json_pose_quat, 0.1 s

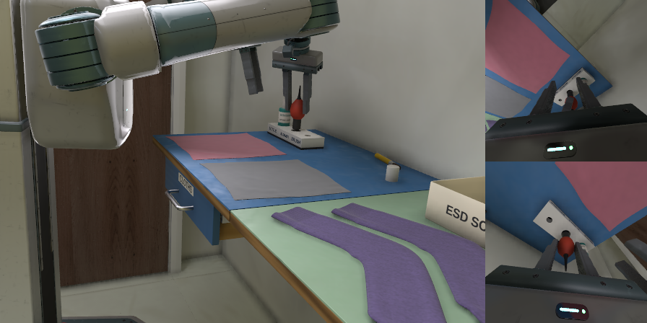R 568 270 921, 15 28 -95, -80 60 5, 43. L 455 327 960, 24 -11 -97, 40 91 0, 52. Base. Camera 234 -1080 1139, 13 95 -27, 99 -12 6
{"right": {"position": [0.568, 0.270, 0.921], "rotation": [0.128, -0.440, 0.884, 0.092], "gripper": 0.043}, "left": {"position": [0.455, 0.327, 0.960], "rotation": [0.128, 0.204, 0.970, -0.029], "gripper": 0.052}, "base": [0.000, 0.000, 0.000]}

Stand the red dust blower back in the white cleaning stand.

{"right": {"position": [0.568, 0.270, 0.898], "rotation": [0.128, -0.439, 0.885, 0.092], "gripper": 0.041}}
